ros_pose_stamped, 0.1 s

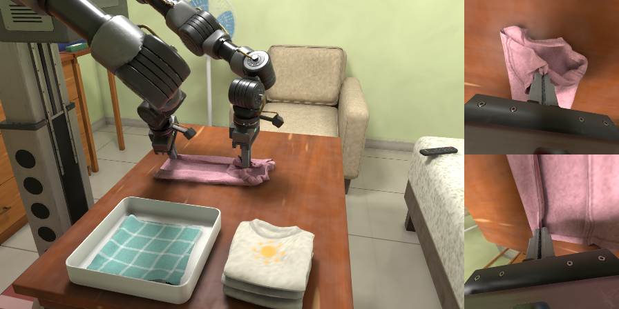R 290 8 29, 1 48 -87, -1 -87 -49, 2. L 519 -36 40, 0 10 -99, -19 -98 -10, 3. Camera 603 -952 510, -12 89 -44, 99 13 0
right_pose: {position: {x: 0.2898, y: 0.0077, z: 0.0292}, orientation: {x: -0.968, y: 0.008, z: -0.005, w: 0.251}}
right_gripper: {position: 0.0025}
left_pose: {position: {x: 0.5193, y: -0.0362, z: 0.0401}, orientation: {x: -0.994, y: 0.095, z: 0.005, w: 0.051}}
left_gripper: {position: 0.0032}

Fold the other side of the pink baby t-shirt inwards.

right_pose: {position: {x: 0.2896, y: 0.0078, z: 0.0292}, orientation: {x: -0.968, y: 0.008, z: -0.005, w: 0.251}}
right_gripper: {position: 0.0000}
left_pose: {position: {x: 0.5191, y: -0.0360, z: 0.0396}, orientation: {x: -0.994, y: 0.095, z: 0.004, w: 0.051}}
left_gripper: {position: 0.0060}
